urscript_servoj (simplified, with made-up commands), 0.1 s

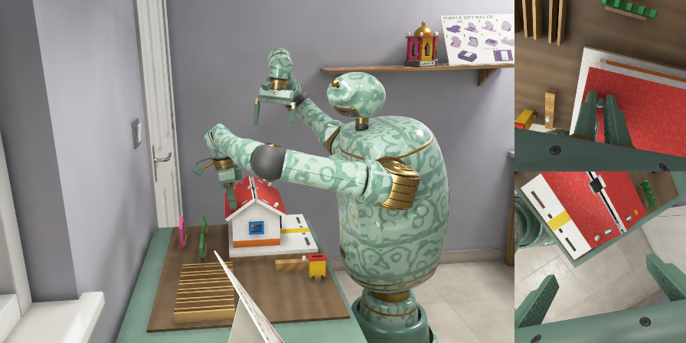R joints 145 63 -78 119 -115 153 114, 337 -276 1191, 14 4 -99, 93 -34 11, 110. L joints 115 -2 -94 69 149 -114 108, 491 -61 986, -14 1 -99, 0 -100 0, 11. Torso joints 239. Base. Camera 515 1301 1479, -7 -96 -28, -100 8 -3
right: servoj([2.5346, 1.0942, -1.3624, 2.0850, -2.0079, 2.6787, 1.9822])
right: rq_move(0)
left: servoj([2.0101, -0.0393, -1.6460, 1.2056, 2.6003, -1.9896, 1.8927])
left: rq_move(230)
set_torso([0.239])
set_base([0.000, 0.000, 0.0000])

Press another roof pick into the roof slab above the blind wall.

left: servoj([2.0078, -0.0375, -1.6465, 1.2112, 2.5973, -1.9861, 1.8940])
left: rq_move(238)
